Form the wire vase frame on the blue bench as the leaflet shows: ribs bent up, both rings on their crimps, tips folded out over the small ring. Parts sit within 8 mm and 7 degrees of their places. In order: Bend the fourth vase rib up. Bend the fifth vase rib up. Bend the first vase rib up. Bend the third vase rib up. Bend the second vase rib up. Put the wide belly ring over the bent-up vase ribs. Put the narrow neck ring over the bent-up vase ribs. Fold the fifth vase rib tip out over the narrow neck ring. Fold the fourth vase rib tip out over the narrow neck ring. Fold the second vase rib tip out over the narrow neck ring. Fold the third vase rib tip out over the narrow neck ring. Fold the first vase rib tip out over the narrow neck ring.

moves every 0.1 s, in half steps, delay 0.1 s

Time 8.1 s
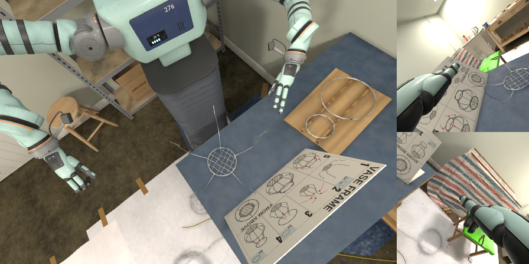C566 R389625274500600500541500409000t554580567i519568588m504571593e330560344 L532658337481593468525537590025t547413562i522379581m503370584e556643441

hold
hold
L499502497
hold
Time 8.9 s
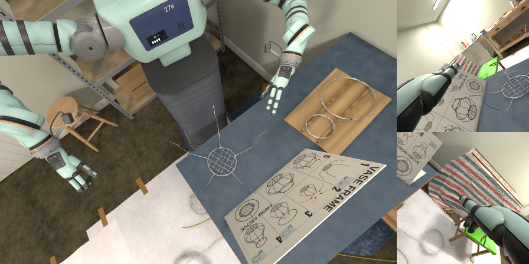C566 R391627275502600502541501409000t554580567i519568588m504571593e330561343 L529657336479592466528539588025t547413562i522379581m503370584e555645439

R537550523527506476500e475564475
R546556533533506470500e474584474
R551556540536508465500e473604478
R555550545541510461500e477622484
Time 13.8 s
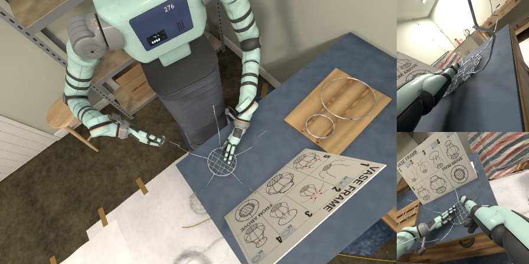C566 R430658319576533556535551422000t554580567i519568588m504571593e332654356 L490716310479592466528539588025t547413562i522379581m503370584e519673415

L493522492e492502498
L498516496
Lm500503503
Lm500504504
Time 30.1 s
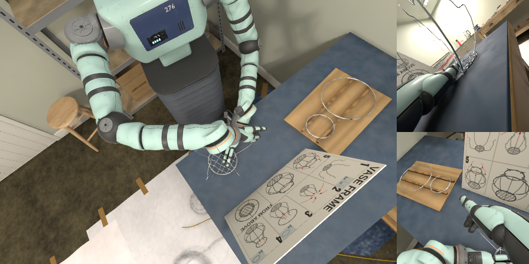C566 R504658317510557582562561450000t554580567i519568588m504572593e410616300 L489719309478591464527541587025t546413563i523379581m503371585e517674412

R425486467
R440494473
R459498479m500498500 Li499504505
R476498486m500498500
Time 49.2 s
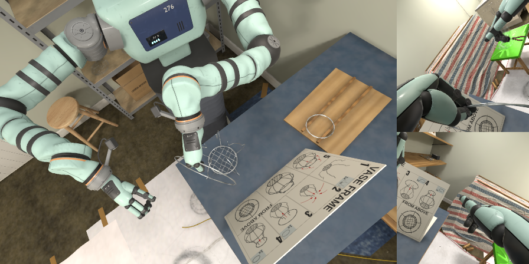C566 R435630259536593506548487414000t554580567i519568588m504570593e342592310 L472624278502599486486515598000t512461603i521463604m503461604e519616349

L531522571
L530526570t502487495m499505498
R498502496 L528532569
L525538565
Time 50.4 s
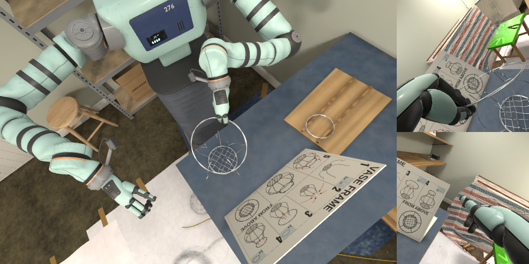C566 R435630259536593506548487414000t554580567i519568588m504570593e342593310 L488650317502599486485515598000t512461603i520462604m504461605e542641377

L508558518m501506497
L505556512
L503554506
L501552503
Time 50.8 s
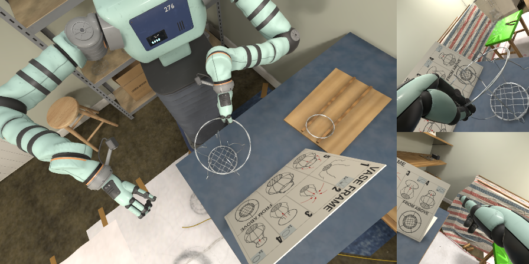C566 R435630259536593506548487414000t554580567i519568588m504570593e342593310 L490663322502599486485514598000t511460603i520463604m502462605e544647387

L500550500
L498546496
L498540492
L497536489
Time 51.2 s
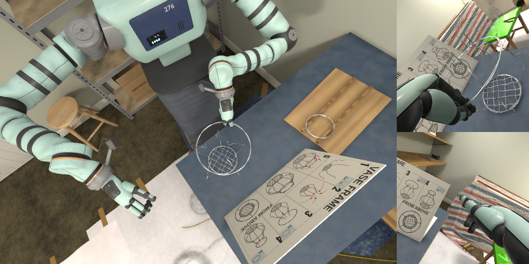C566 R435630259536593506548487414000t554580567i519568588m504570593e342593310 L490674323502599486485514598000t511460603i520463604m502462605e544651392

L495534488
L494532490
L496528491
L497526489e504502505
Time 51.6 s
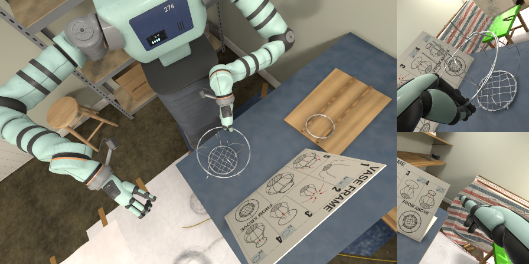C566 R435630259536593506548487414000t554580567i519568588m504570593e343593310 L489681321502599486485514598000t511460603i520463604m502462605e543653393

L497526489m502506496e502500504
L497522489e502502505
L497512494
hold
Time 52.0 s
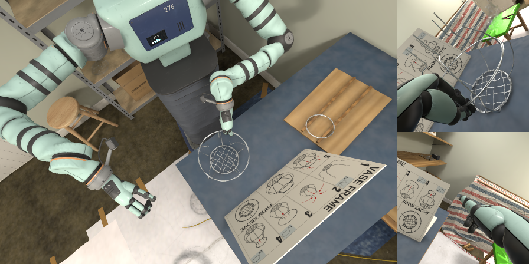C566 R435630259536593506548487414000t554580567i519568588m504570593e343593310 L489687319502599486485514598000t512460603i520463604m502462604e542654393

L499500497t503486494
Li496510495
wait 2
Li497510495
hold
Lm502507497
Li499509496m502507496
hold
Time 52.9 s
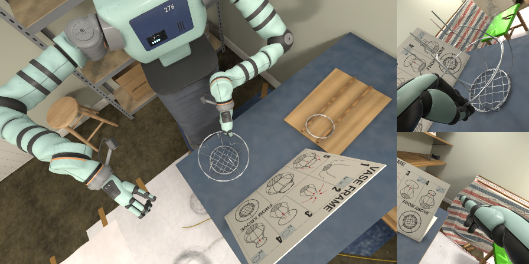C566 R435630259536593506548487414000t554580567i519568588m504570593e343593310 L489687319502599486485514598000t511460603i517462604m502462605e542654393

Li500508496m502505497
Lt503492497i501505498m501503498
Lt501500500i501501500m500502500
Lt501500500i501499500m499501499
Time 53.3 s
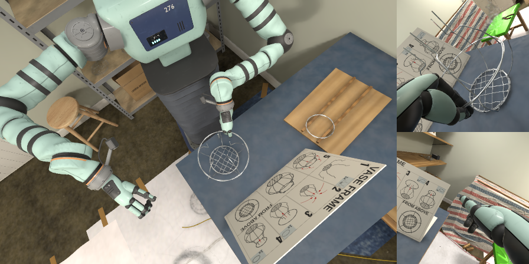C566 R435630259536593506548487414000t554580567i519568588m504570593e343593310 L489687319502599486485514598000t510461603i516462604m504460606e542654393

Lt501502500i500498501m499500499
Lt501502500i500497501m499499499
Lt501504500i500496500m500498499
Lt502513501i500491499m499491499
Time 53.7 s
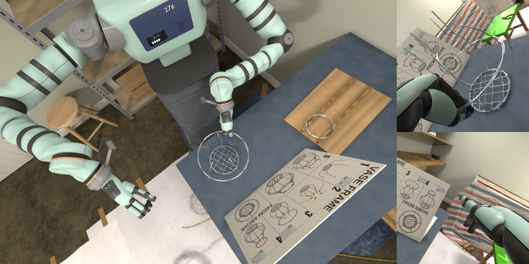C566 R435630259536593506548487414000t554580567i519568588m504570593e343593310 L489687319502599486485514598000t509461602i516461604m502459605e542654393

Lt503521502i501480501m500488501
Lt503518502i502481501m500489501
Lt502506501i502490501m501493501
Li501499500m501497500
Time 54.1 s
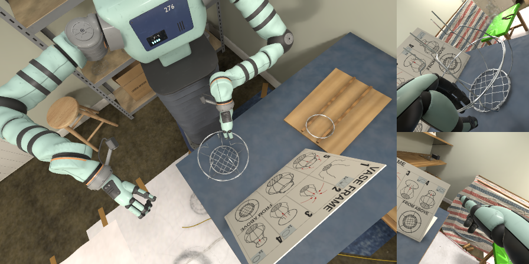C566 R435630259536593506548487414000t554580567i519568588m504570593e343593310 L489687319502599486485514598020t512479604i518444605m502447606e542654393

Lt501497500i500502500
L499488497
L499468497m501500500
L500452500
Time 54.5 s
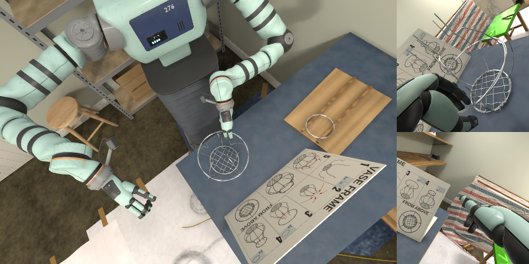C566 R435630259536593506548487414000t554580567i519568588m504570593e343593310 L489685319502599486485514598018t513476604i518445605m503445606e542654393

L501444503
L502432508e513482493
L506420515e515478490
L506414517e514478487
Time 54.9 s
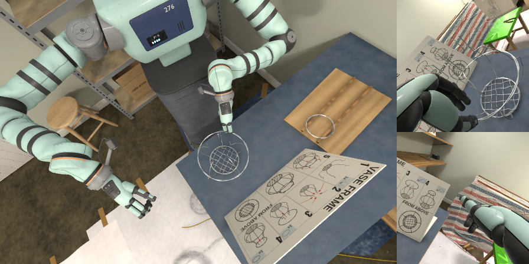C566 R435630259536593506548487414000t554580567i519568588m504570593e342593310 L489671321502599486485514598018t513476604i518445605m504445606e543651390

L506412517e513474482
L507430513
L502468504
L498494499
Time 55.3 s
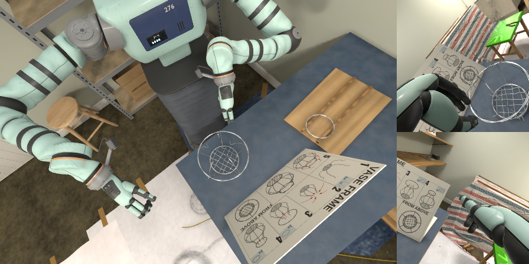C566 R435630259536593506548487414000t554580567i519568588m504570593e342593310 L491655325502599486485514598018t513476604i518445605m504445606e545646386

hold
hold
L541514484503506499500
L585528475503514499500
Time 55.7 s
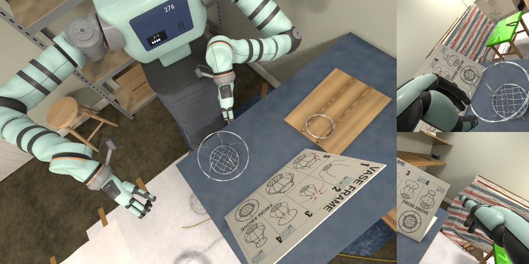C566 R435630259536593506548487414000t554580567i519568588m504570593e343593310 L492655325502599487486514598018t513476604i518445605m504445606e545646385

L603534473500516500500
L603534473500516500500
L601534472503516499500
L598534473503516499500
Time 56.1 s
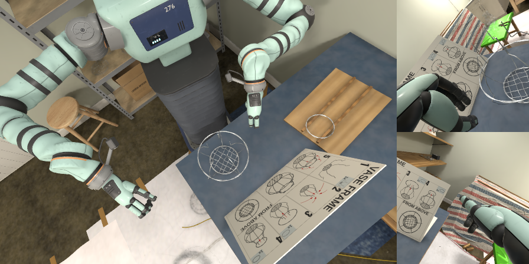C566 R436630259536593506548487414000t554580567i519568588m504570593e343593310 L514663320501599488498512599018t513476604i518445605m504445606e557641401

L596532476500516500500
L597532483500516500500
L597532495501514498500
L596534506501514498500
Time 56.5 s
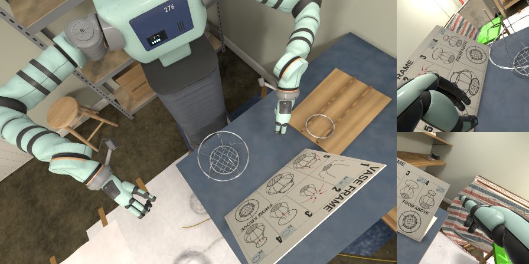C566 R435630259536593506548487414000t554580567i519568588m504570593e342593310 L536670316499599490510510599018t513476604i518445605m504445606e562635410

L594534517503516499500
L593534527503516499500e509486542
L590534535501516498500e504494541
L590532540501516498500e503498536
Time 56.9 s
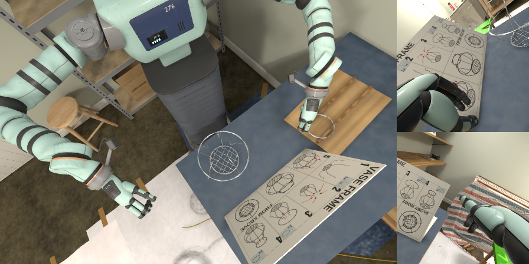C566 R435630259536593506548487414000t554580567i519568588m504570593e342593310 L557678321498600491522509597018t513476604i518445605m504445606e565631417

L589532541503516499500
L589534541503516499500
L591534542503516499500
L584532538504516498500
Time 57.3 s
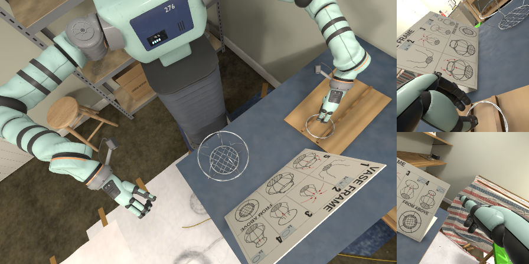C566 R435630259536593506548487414000t554580567i519568588m504570593e342593310 L577685331497600493533508594018t513476604i518445605m504445606e565632421

L550520521
hold
L498500499501500498500
L497498498
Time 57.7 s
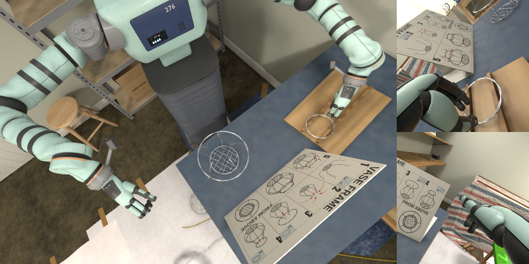C566 R436630259536593506548487414000t554580567i519568588m504570593e342593311 L587689336497600494539507592018t513476604i518445605m504445606e564633419

L498502496
L499524497
L499546497
L498548499
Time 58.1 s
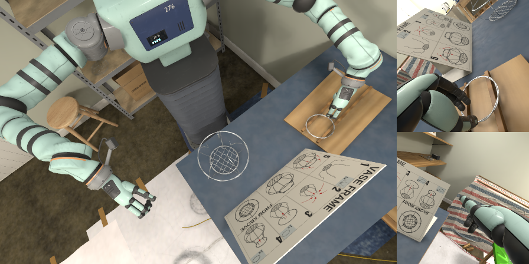C566 R435630259536593506548487414000t554580567i519568588m504570593e342593310 L587692336497600494539507592018t513476604i518445605m504445606e563634419

L497542498
L497534498
L498526499
L498514499
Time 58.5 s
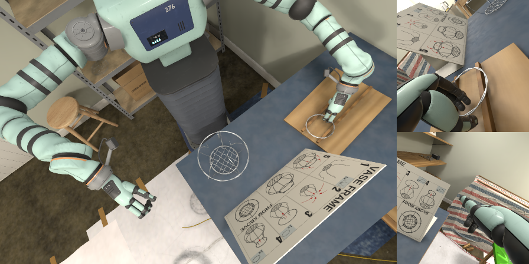C566 R435630259536593506548487414000t554580567i519568588m504570593e342593310 L586701336497600494539507592018t513476604i518445605m504445606e561639416

L499504497
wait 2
Lt500499501i500503500m500503500
Lt500496501i500505500m500506500
Lt500496500i500505500
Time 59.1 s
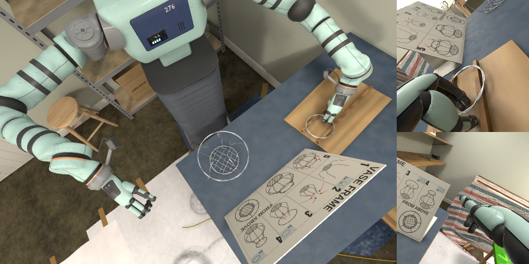C566 R435630259536593506548487414000t554580567i519568588m504570593e342593310 L587702336497600494539507592017t513476604i518446605m504446606e560640416

Lt500494500i500505500m500506500
Lt500494500i500505500m500506500
Lt500495500i500505500m500506500
Lt500494500i500506500m500505500
